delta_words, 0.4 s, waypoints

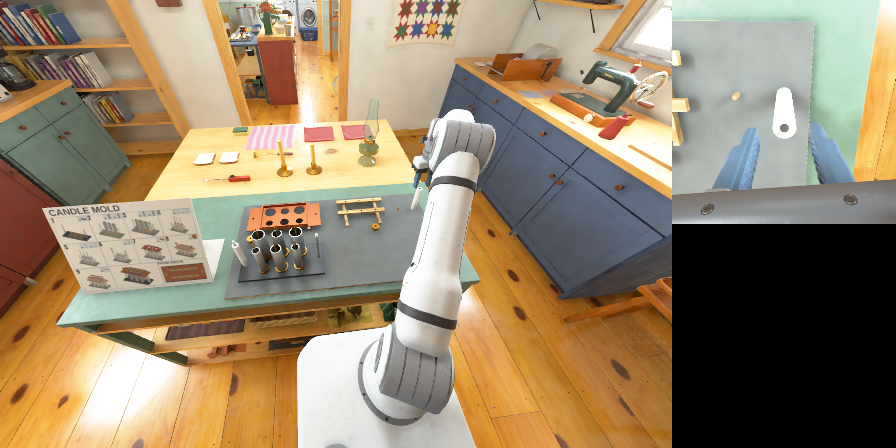R 347 586 725, 0 100 0, 98 0 20, 42. Base. Head -7 49. Camera 739, 0 75 66, 100 0 0

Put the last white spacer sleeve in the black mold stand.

R left 1 down 44 B500500500 E501500
